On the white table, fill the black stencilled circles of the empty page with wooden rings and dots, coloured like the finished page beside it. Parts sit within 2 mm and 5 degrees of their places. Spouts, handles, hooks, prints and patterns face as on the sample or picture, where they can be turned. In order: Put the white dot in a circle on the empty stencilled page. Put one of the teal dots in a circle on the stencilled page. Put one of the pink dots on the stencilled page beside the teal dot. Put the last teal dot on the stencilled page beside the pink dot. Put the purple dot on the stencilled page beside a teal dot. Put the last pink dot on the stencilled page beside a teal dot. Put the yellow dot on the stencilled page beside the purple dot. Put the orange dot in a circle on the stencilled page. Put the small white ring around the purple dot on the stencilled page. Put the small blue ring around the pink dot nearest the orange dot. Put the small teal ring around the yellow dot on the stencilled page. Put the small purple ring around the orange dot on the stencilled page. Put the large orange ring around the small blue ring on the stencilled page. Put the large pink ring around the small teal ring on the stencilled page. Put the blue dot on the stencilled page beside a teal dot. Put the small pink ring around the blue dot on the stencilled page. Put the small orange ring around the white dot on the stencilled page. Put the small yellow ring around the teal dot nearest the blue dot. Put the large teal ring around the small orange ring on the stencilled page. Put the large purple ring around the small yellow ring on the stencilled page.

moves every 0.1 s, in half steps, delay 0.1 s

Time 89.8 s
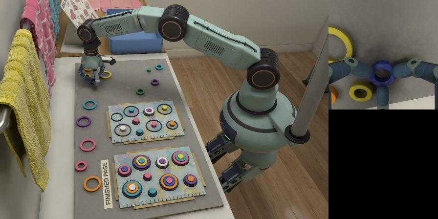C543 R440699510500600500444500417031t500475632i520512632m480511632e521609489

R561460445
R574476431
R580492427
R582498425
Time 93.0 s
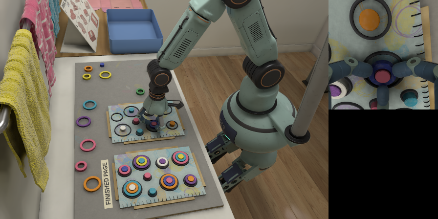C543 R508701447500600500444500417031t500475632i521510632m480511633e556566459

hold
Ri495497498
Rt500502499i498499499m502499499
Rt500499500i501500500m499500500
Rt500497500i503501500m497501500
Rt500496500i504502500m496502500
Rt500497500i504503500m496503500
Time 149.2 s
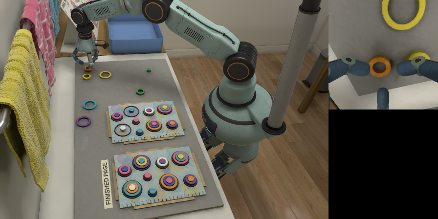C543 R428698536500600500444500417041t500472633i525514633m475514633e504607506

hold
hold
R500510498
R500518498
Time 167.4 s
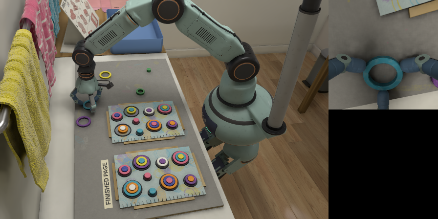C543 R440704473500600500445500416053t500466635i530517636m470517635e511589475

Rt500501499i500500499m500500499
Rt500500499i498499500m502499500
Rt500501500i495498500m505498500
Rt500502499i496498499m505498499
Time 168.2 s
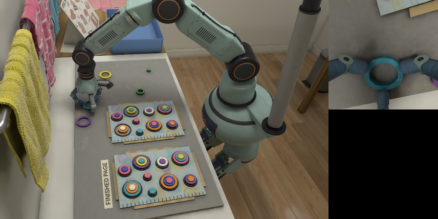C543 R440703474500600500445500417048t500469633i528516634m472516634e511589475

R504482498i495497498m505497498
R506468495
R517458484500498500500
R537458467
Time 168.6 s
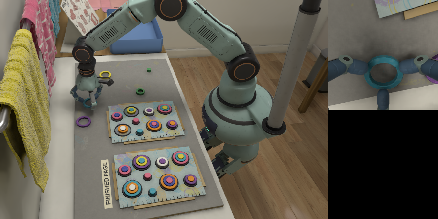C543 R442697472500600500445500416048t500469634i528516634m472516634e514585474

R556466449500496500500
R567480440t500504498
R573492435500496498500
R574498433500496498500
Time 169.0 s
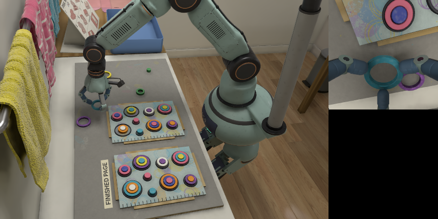C543 R456692460500600500448500415048t500469633i528516634m472516634e524575470

R574500433500496500500
R573502435500496500500
R567504440500496498500
R558508449500496498500
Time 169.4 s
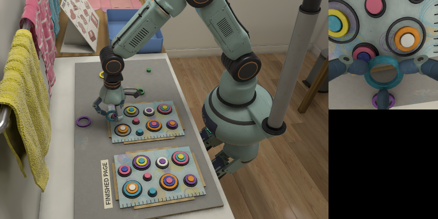C543 R471693445499600501450500413048t500469633i528516634m472516634e532570464

R543512462498496498500
R528516475
R513514489
R504506496500498500500m504496498
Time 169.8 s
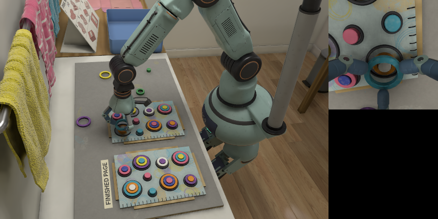C543 R478696440500600500452500412048t500469633i528516634m472516634e534569462

hold
hold
hold
R500506500
R500514502
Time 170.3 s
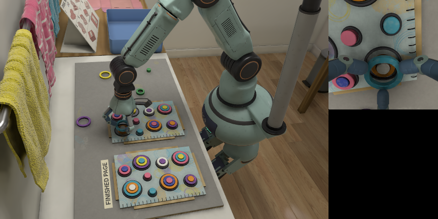C543 R478696439500600500452500412048t500469633i528516634m472516634e534569462

R500518502
R500518500
R500516500
R500514500
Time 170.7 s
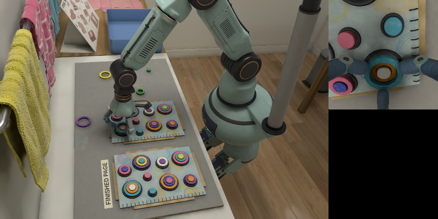C543 R478699440500600500452500412048t500469633i528516634m472516634e532571461

R500510500
R500508500
hold
hold
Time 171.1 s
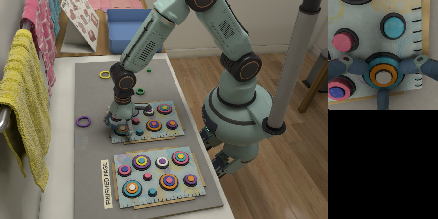C543 R478701439500600500452500412048t500468633i528516634m472516634e531572461

Rt500503499i497498499m503497499
R500500500t500501500i499499500m501499500
R500498500t500499501i501501501m499501501
R500496500i502501502m498501502
R500490500
R498480500t500498502
R488472503500502500500t500498502m499501501
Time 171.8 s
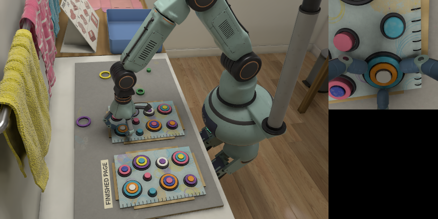C543 R478700440500600500452500412051t500468634i529517636m470516636e532571461

R472468506i501501500
R449474512500504500500
R427482516500504500500t500499500
R413490520500504500500
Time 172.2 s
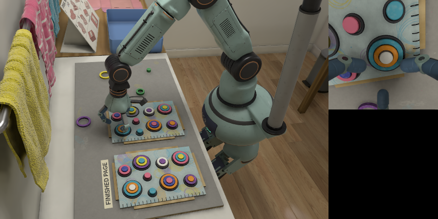C543 R470694442500600500450500413053t500466636i530517636m470517637e530572463

R407496520500504500500
R409502520500506500500
R411504520
R425508519500504502500
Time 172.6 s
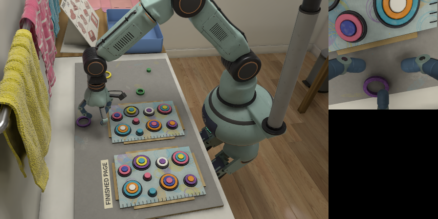C543 R451693446501600500447500415054t500465636i530518636m470517637e519582464

R439514513500504502500
R461518509500504502500
R478518504500504502500
hold
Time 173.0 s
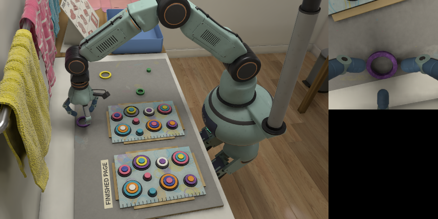C543 R439696449500600500445500416054t500465636i530518636m470517637e513590464

R498504500
hold
hold
R500510502m500500499
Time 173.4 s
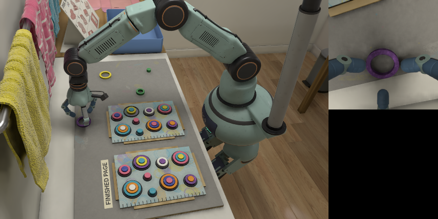C543 R438697449500600500444500417054t500465636i530518636m470517637e512590464

R500522502
R502528500
R502526500
R500518500
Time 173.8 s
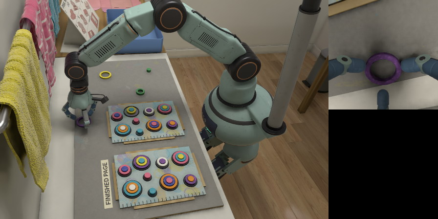C543 R439702449500600500444500417054t500465636i530518636m470517636e511592464

R500512500
R500506500
hold
hold
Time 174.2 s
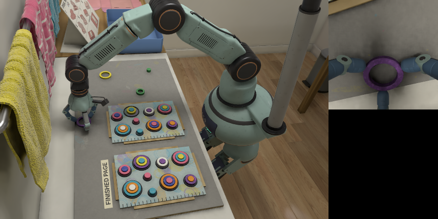C543 R439704449500600500444500417053t500466636i530517636m470517635e510593464

Rt500505496i495497496m505498497
hold
Rt500504498i499500500m501500500
Rt500500502i498499501m502499500
Rt500500502i496498500m504497499
hold
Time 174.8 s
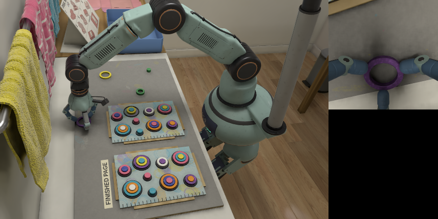C543 R439703449500600500444500417048t500468635i528516635m472516634e511593464

Rt500502499i495498498m505497498
R500502500i496498498
R500498500
R500492500
R504480502500502500500
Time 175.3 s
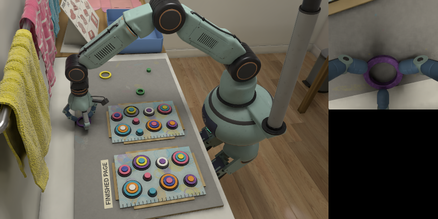C543 R439703449500600500444500417048t500468635i527516634m473516634e511592464

R510464505500506500500t500504499i495497498
R531456511500514500500
R560456523500520500500
R585466533500522498500
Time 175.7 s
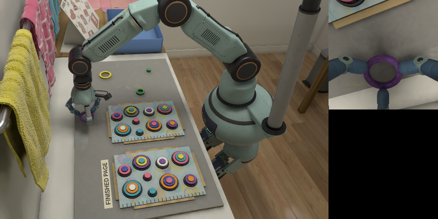C543 R446694452499600500437500422048t500468635i527516634m473516634e518583466

R600482537500522498500
R604496539500522498500
R606500539500524498500
R602504537500524500500
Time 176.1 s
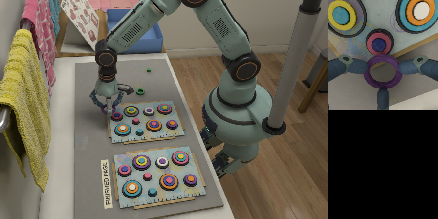C543 R468692460500600500425499434048t500468635i527516634m473516634e531569470

R591508534502524500500
R569512526502520498500
R542516516500514498500
R521516508500510498500
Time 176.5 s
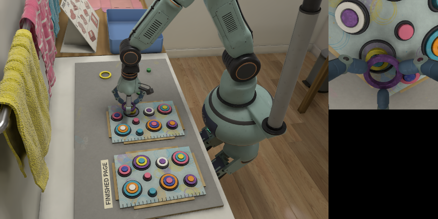C543 R483695465499600500416499446048t500468635i527516634m473516634e539564472

R508508503
hold
hold
hold
R498506500
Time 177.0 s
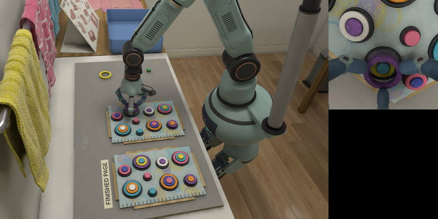C543 R484696466500600500415500448048t500468635i527516634m473516634e538564472

R498512500
R498516500
R500518500
R500516500
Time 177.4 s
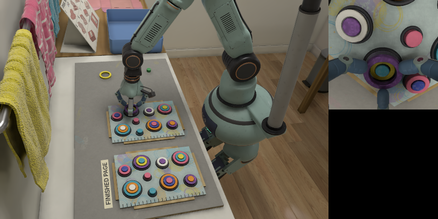C543 R484699466500600500415500448048t500468635i527516634m473516634e536566472

R500514500t500504498i496497499m504496498
R500510500
R500508500
hold
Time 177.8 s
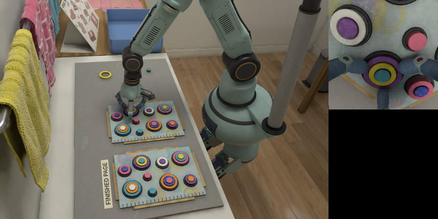C543 R484701466500600500415500448048t500468635i527516635m472515634e534567472

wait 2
R500500500t500502499i498499499m503499499
Rt500499500i499500500m500501500
R500498500t500498502i501501502m498501502
R500496500
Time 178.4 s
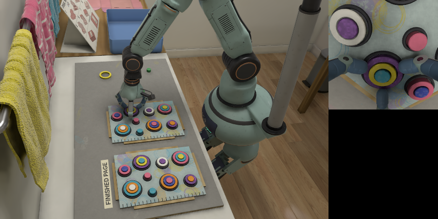C543 R484701466500600500415500448048t500467635i528516635m472515634e534567472

R500490500
R500480500i501501500m499501501
R500462500500498498500t500500499i501501500m499502500
R502446500499494494500
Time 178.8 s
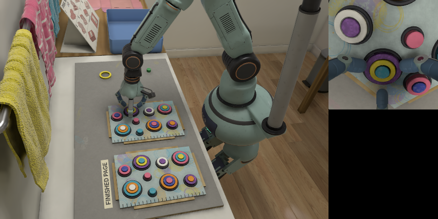C543 R484696466500600500415500447052t500466636i529517636m470516636e538565472

R504428500501492490500t500499500i501501500
R506414497501490486500m500501500
R512406495501488486500t500499501
R520404494501488486500
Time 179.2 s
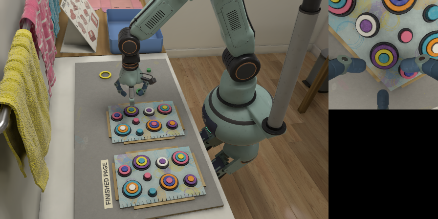C543 R486678465509600501419508441054t500465636i530518636m470517636e547559473

R533408491503488486500
R549418486503488484500
R568444478501488484500
R582474477501490484500
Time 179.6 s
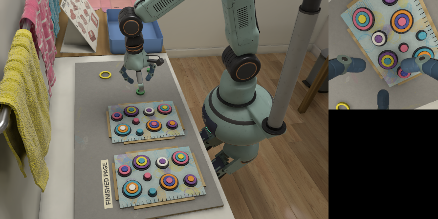C543 R496661462519598503426516435054t500465637i530518636m470518636e558555474

R582490477501490484500
R573498480501488484500
R553502483501490488500
R533502489501494490500
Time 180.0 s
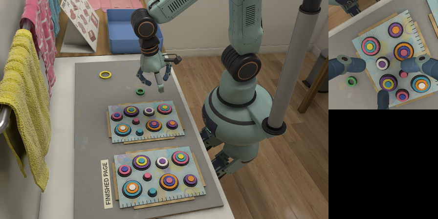C543 R512660458528596506434524429054t500465637i530518636m470518636e565553475

R516502495
hold
hold
hold
Rt500493507i510506510m490506510
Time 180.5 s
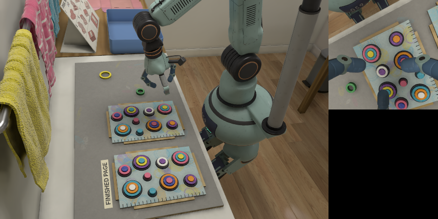C543 R514660457530595506435526429054t500465637i530518636m470518636e565553475

Rt500477510i521512510m480512510
Rt500470508i527516508m473516508
Rt500462504i528516503m472516504
Rt500474501i523513500m477513500
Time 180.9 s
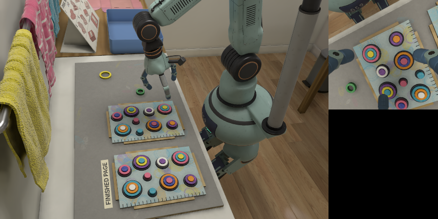C543 R514660457530595506435526429114t500435647i556533647m444533647e565553475

hold
Rt500494499m494503499
hold
hold
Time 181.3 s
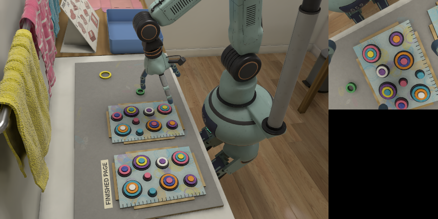C543 R514660457530595506435526429142t500418647i571541646m429541646e565553475

hold
hold
hold
hold
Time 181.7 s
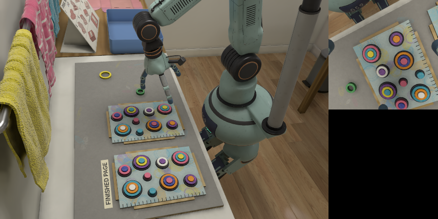C543 R514660457530595506435526429142t500418646i571541646m429541646e565553475

hold
hold
hold
hold
